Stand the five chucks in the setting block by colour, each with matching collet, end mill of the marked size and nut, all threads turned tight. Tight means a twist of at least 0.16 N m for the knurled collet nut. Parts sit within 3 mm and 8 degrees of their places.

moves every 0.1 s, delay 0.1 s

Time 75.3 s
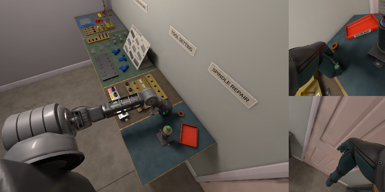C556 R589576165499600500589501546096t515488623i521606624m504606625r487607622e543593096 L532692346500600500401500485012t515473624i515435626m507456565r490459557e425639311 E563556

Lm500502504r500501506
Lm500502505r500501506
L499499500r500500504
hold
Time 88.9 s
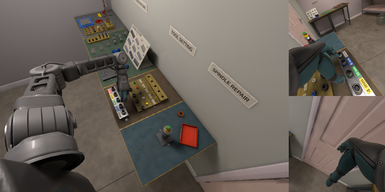C556 R589575165499600500589501546096t515488623i521606624m504606625r487607622e543592096 L465671366482598489457502590069t515494624i524411625m506410625r490460566e405600338 E563556

L552517494506482493500t500488500i500512500m500512500
L553517494506482493500t500491500i500512500m500512500
L551516495506483493500t500496500i500507500
L547515495506485494500i500502500m500501500
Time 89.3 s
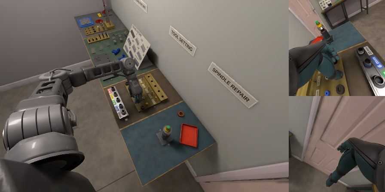C556 R589575165499600500589501546096t515488623i521606624m504606625r487607622e543592096 L488678364493600494435500576035t515478624i524428626m506427625r490460566e411610335 E563556

L540513495505488495500t500498500i500503500m500504500
L530510496503492496500t500497500
L518506498502495497500m500503499
L507502500501498499500t500501500m500501500
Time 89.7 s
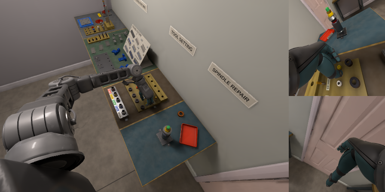C556 R589575165499600500589501546096t515488623i521606624m504606625r487607622e543592096 L503683363499600500425500566029t515475624i524432626m506432625r490460566e415616334 E563556

Lt500496499i499503499m500502499
Lt501500500i500501500m500499501
Lt500495500i500502500m500501500
L500502500t501492498i500503499m500503499r500500497
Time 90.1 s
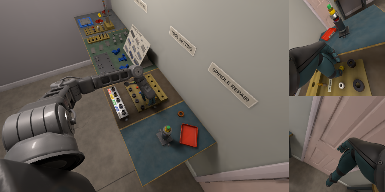C556 R589575165499600500589501546096t515488623i521606624m504606625r487607622e543592096 L504683363500600500424500565026t515473624i524434625m506432625r490460566e416616334 E563556

L500507500t500501500i500499500m500501500r500500501
L499512500r500500501
L499513500
L500510501t500498500i500504500m500504500
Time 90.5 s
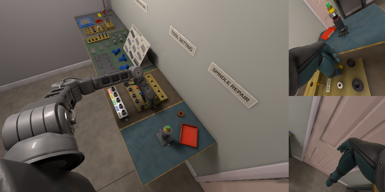C556 R589575165499600500589501546096t515488623i521606624m504606625r487607622e543592096 L504686363500600500424500565025t515473624i524433625m506433625r490460566e417618333 E563556

L500507501t500496500
Li500505500m500505500
L500501500t500497500i500504500m500505500
Lt500497500i500504500
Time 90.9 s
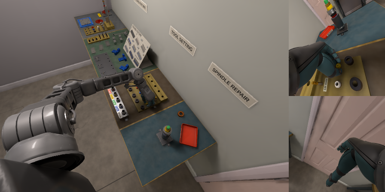C556 R589575165499600500589501546096t515488623i521606624m504606625r487607622e543592096 L504689363500600500424500565017t515470624i524438625m506438625r490460566e417618333 E563556

Li500505500m500505500
Lt500497500i500505500m500505500
Lt499497500i500506500m500505500
Lt499501500i500501499m500505500
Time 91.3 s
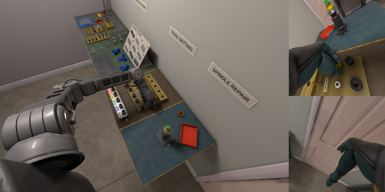C556 R589575165499600500589501546096t515488623i521606624m504606625r487607622e543592096 L504688363500600500424500565011t515468624i524442626m506444625r490460566e417618333 E563556

Lt500497499i499503499m500501499
L499496500t501491497i499504498m500502498r500500498
L498487500t502486496i498507498m500503497r500500497
L491476503m500504498
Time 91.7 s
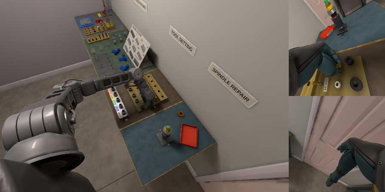C556 R589575165499600500589501546096t515488623i521606624m504606625r487607622e543592096 L504688363500600500424500565008t515467624i524442626m506445625r490460565e416617333 E563556

L480469506m499505498r500500497
L466470511i498508497r500500497
L455475514
L448481515m500504498r500500497
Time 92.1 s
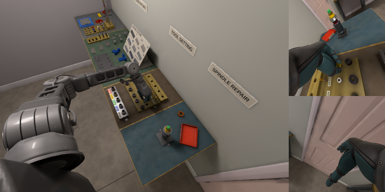C556 R589575165499600500589501546096t515488623i521606624m504606625r487607622e543592096 L497677365500600501424500565007t515466624i524442626m506446625r490459562e409611334 E563556

L445483516
L445486516
L445489517i499508497r500499497e478493485
L447496516e483495487
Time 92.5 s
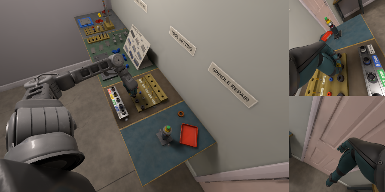C556 R589575165499600500589501546096t515488623i521606624m504606625r487607622e543592096 L472670372501600500424500565007t515466624i523442626m506446624r490459559e395606326 E563556

L450504516e488497490
L459509513t501489497r500499499e493500493
L469509509e495500495
L482505505
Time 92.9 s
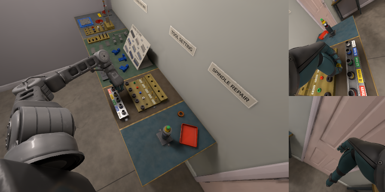C556 R589576165499600500589501546096t515488623i521606624m504606625r487607622e543593096 L454671378501600500424500565007t515466624i524443625m506446624r490458556e392606323 E563556

hold
L499501501
hold
hold
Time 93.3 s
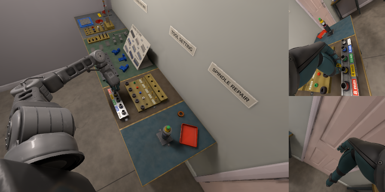C556 R589575165499600500589501546096t515488623i521606624m504606625r487607622e543592096 L450672378500600500424500565007t515466624i524443625m506446624r490458556e391606322 E563556

L500503500
L499507500
L499511499
L499512499
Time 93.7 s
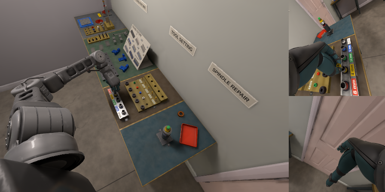C556 R589575165499600500589501546096t515488623i521606624m504606625r487607622e543592096 L450674378500600500424500565007t515466624i524443625m506446624r490458556e392607322 E563556

L500511500
L501509502t501488496m500503499r500499500
L501507501
L500505500
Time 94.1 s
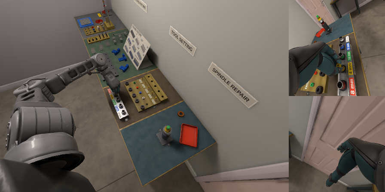C556 R589575165499600500589501546096t515488623i521606624m504606625r487607622e543592096 L450678379500600500424500565007t515466624i524443625m506446625r490457556e393608323 E563556

L500503500
hold
hold
hold
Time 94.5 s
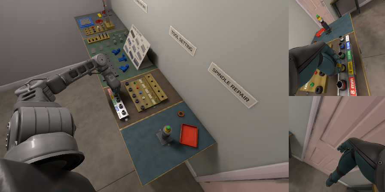C556 R589576165499600500589501546096t515488623i521606624m504606625r487607622e543592096 L450679379500600500424500565007t515466624i524443625m506446624r490457556e393608323 E563556

L500500500
hold
hold
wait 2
L500500500
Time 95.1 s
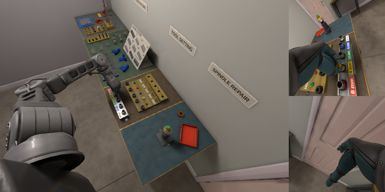C556 R589575165499600500589501546096t515488623i521606624m504606625r487607622e543592096 L450679379500600500424500565007t515466624i524442625m506446624r490457556e393608323 E563556

hold
hold
hold
L500502500500499500500t501492498i499505498m500501499
L500502500500498500500t500498500i500501500m500501500
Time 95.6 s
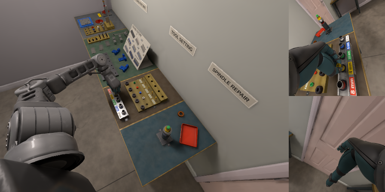C556 R589575165499600500589501546096t515488623i521606624m504606625r487607622e543592096 L450679379500600500424500565007t515466624i524442625m506446625r490457556e393608323 E563556

Lt500502500i500499500m500498500
L500499500500499500500t500503500i500496500m500496501
L500493500t500506500i500492500m500490501r500501501
L504486502500499500500t500508500i499490500m500486501r500502505
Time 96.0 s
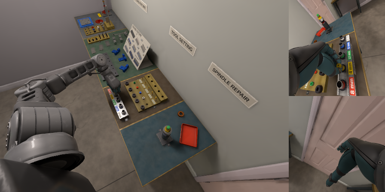C556 R589575165499600500589501546096t515488623i521606624m504606625r487607622e543592096 L450678379500600500423500563012t515469624i524440626m506443625r490457556e393608322 E563556

L515485507500498500500t500504500i499494500m500491500r500501505
L528489513500498500500r500501505
L539499519500497500500r500501505
L544508522500496500500r500501505
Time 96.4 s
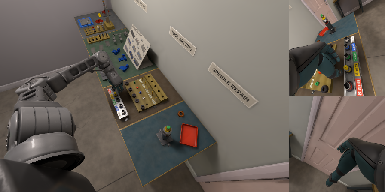C556 R589575165499600500589501546096t515488623i521606624m504606625r487607622e543592096 L458674382500600500421500562027t515474624i523432626m506433625r490459562e398607328 E563556

L546514523500496500500
L545516522500496499500
L542515521500496499500
L537514518500496500500
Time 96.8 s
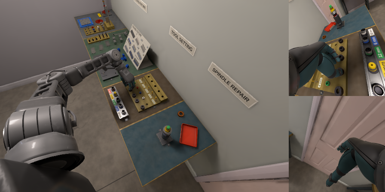C556 R589575165499600500589501546096t515488623i521606624m504606625r487607622e543592096 L473678391500600500418500558027t515474624i523432626m506433625r490459566e410609336 E563556

L530510514
L522507510
L511504505
L504502502
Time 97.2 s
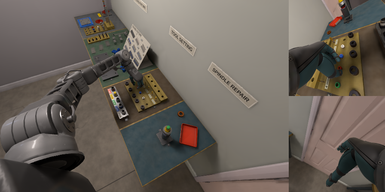C556 R589575165499600500589501546096t515488623i521606624m504606625r487607622e543592096 L486683397500600499416500555027t515474624i523432626m506433625r490459566e424612340 E563556

hold
hold
L500506500
L499512500
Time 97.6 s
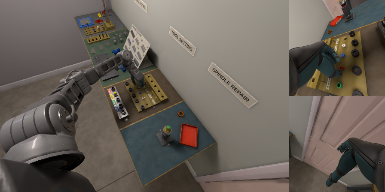C556 R589575165499600500589501546096t515488623i521606624m504606625r487607622e543592096 L487683397500600500416500555027t515474624i523432626m506433625r490459566e426613340 E563556

L499514500
L500512500t500496500i500506500m500504500
L500508500
L500504500t500496500i500506500m500504500
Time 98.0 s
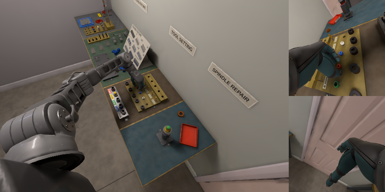C556 R589575165499600500589501546096t515488623i521606624m504606625r487607622e543592096 L487689397500600500416500555023t515472624i524435626m506434625r490459566e428615340 E563556

Lt500496500i500506499m500504500
L499503500500499500500t500496500i500506499m500504500
Lt500496500i500506499m500504500
L500503499500500500500t500496500i500499500m500504500
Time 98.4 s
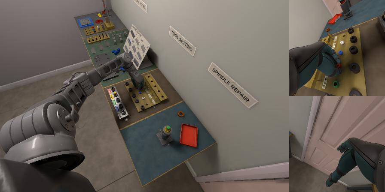C556 R589575165499600500589501546096t515488623i521606624m504606625r487607622e543592096 L487689398500600500416500554014t515469624i524441625m506439625r490459566e428615340 E563556

Lt499501500m500504500
Lm500504500
Lm500504500
Lm500504500
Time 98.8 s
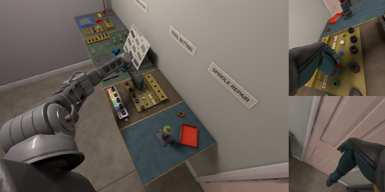C556 R589576165499600500589501546096t515488623i521606624m504606625r487607622e543592096 L487689398500600500416500554012t516468624i524439625m506444625r490459566e429615340 E563556

Lm500505500
Lt499496499i500501499m500501499
Lt500491498i499504499m500502498r500500498
Lt500486496i499506498m500503497r500500497
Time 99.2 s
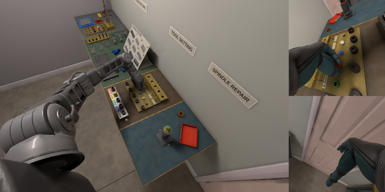C556 R589575165499600500589501546096t515488623i521606624m504606625r487607622e543592096 L487689398500600500416500554010t516468624i524440625m506447625r490459566e428615340 E563556

hold
L500502498i499506498m500504498r500500497
Lt502491497i499507498m500502499r500500497
Lm500501500
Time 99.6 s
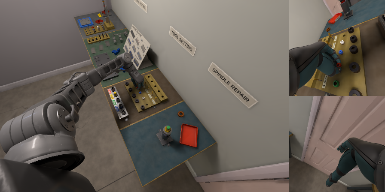C556 R589575165499600500589501546096t515488623i521606624m504606625r487607622e543592096 L487689398500600500416500554005t515465623i524440625m506449623r490459563e429615340 E563556

L499501498t502490497r500500497
L499493498
L497483498
L487473498i498508498r500499498e474485502
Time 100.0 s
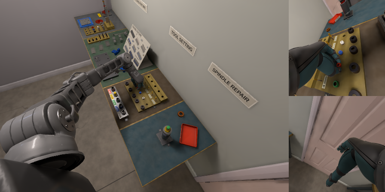C556 R589575165499600500589501546096t515488623i521606624m504606625r487607622e543592096 L486687397500600500416500554005t515465623i524440625m506449623r490459559e426614340 E563556

L474468497t503494499i498507498m500500501r500499498
L460469495r500499498
L452473492r500499498
L447478491t502492497i499508497m500501499r500499499
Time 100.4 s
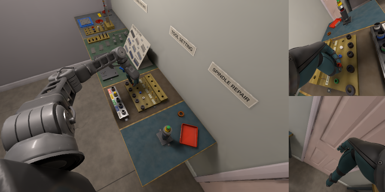C556 R589575165499600500589501546096t515488623i521606624m504606625r487607622e543592096 L475675396500600500416500554006t516465624i524440626m506449624r490458557e410605338 E563556

L446482492t502490497i499509497
L448492492
L452502493t502489497i498509497m500501500
L462508494i498510497
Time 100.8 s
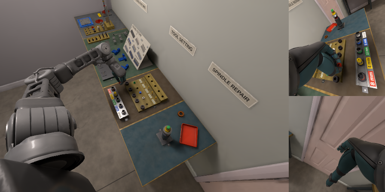C556 R589575165499600500589501546096t515488623i521606624m504606625r487607622e543592096 L454669392500600500416500554005t516465624i524440625m506450624r490457556e397604329 E563556

L473508496
L486505498
hold
hold
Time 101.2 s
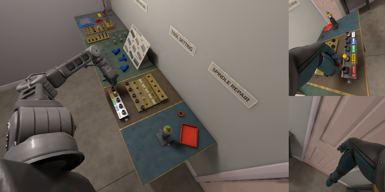C556 R589575165499600500589501546096t515488623i521606624m504606625r487607622e543592096 L444672390500600500416500554005t515464624i524440626m506450624r490457556e395605327 E563556

hold
L500504501497500501500
L500507502494500501500e510495512
L500510503495500501500
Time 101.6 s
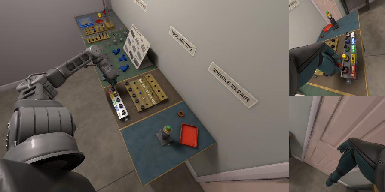C556 R589575165499600500589501546096t515488623i521606624m504606625r487607622e543592096 L444673390499600497416501554005t515464624i524440626m506450624r490457556e397604329 E563556

L500512502
L500512500t504489497i497511496
L501509500
L500506500
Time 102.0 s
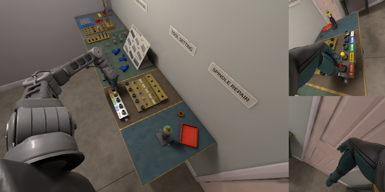C556 R589575165499600500589501546096t515488623i521606624m504606625r487607622e543592096 L444677391499600494416502554005t516464624i524440626m506450624r490457556e399605331 E563556

L500505500
hold
hold
Lm500499501
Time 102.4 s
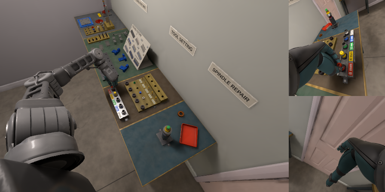C556 R589575165499600500589501546096t515488623i521606624m504606625r487607622e543592096 L444679391499600494416502554005t516465624i523440626m506451624r490457556e400605331 E563556

hold
hold
L500501500500499500500t501494498i499506498
L500500500500498500500t500501500i500501500m500500499
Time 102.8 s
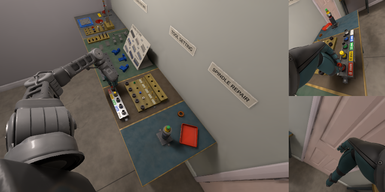C556 R589575165499600500589501546096t515488623i521606624m504606625r487607622e543592096 L444679391499600494416502554005t516465624i523440626m506450624r490457556e400606330 E563556

Lt500502500i500498500m500498500
L500497500t500504500i500496500m500496500
L501490500t500509500i500490500m500484501r500501502
L505484499i500492500m500483501r500501505
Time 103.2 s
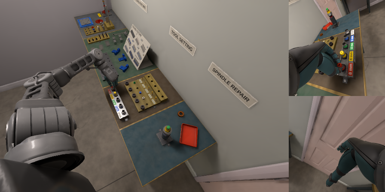C556 R589575165499600500589501546096t515488623i521606624m504606625r487607622e543592096 L444679391499600494415502553009t516467624i523438626m506448624r490457556e399606330 E563556

L518484494501500500500t499504500i500497500m500488501r500503506
L533490489r500502506
L545499485501500500500r500501505e503502501
L551506484502501499500e508503504
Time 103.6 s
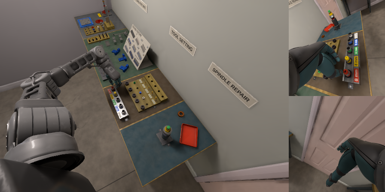C556 R589575165499600500589501546096t515488623i521606624m504606625r487607622e543592096 L453673388499600495415502553027t515474624i523432626m506433625r490460563e398605330 E563556

L553509483r500500502
L553511482502500499500r500500501
L553512483502500499500
L552513483
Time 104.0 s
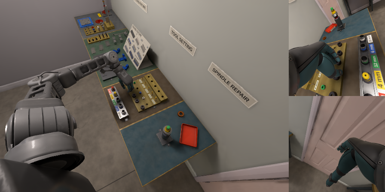C556 R589576165499600500589501546096t515488623i521606624m504606625r487607622e543592096 L475677382499600498415500553026t515474624i523432626m506433625r490460566e404608332 E563556

L549512485501501499500
L543511486
L534509489501500499500
L524507492501500500500
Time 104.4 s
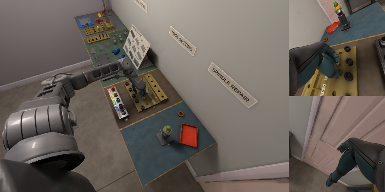C556 R589575165499600500589501546096t515488623i521606624m504606625r487607622e543592096 L494682376500600499416500554026t515474624i523432626m506433625r490460566e413613334 E563556

L513504496
hold
hold
hold
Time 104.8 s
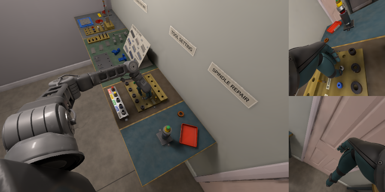C556 R589575165499600500589501546096t515488623i521606624m504606625r487607622e543592096 L498683374499600500416500554026t515474624i523432626m506433625r490460566e415614335 E563556

hold
L499505500
L498511500
L499514500
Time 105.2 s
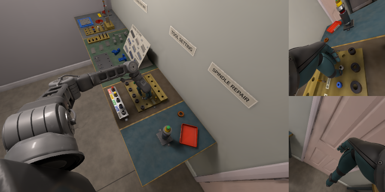C556 R589575165499600500589501546096t515488623i521606624m504606625r487607622e543592096 L498685374500600500416500554026t515474624i523432626m506433625r490460566e415615334 E563556

L500512500t500495500i500507499m500505500
L500507500
L499504500t500495500i500506500m500505500
Lt500496500i500504500m500505500
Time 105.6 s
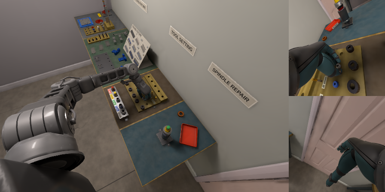C556 R589575165499600500589501546096t515488623i521606624m504606625r487607622e543592096 L498689374500600500416500554016t515469624i523438625m506437625r490460566e416616334 E563556

Lt500496500i500504500m500505500
Lt499496500i500506500m500505500
Lt499495500i500501500m500505500
Lt500499500i500499500m500505500
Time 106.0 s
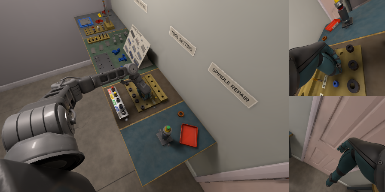C556 R589576165499600500589501546096t515488623i521606624m504606625r487607622e543592096 L498688374500600500416500554010t515467625i524441626m506443626r490460566e416616334 E563556

Lt500496499i500503499m500501499
Lt500491497i499508498m500502498r500500499
L499497499t501486495i498510497m500504497r500500497
L499488499t501486495i498509497m500505497
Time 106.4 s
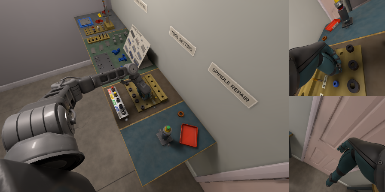C556 R589576165499600500589501546096t515488623i521606624m504606625r487607622e543592096 L498689374500600500416500554008t515466625i524442626m506444625r490460565e416616334 E563556

L495477495t501489496i498508497m500504498r500500497
L487469488t501491498i499507498m500503499r500500497
L477468477e463485488
L468472468r500500497e458495474
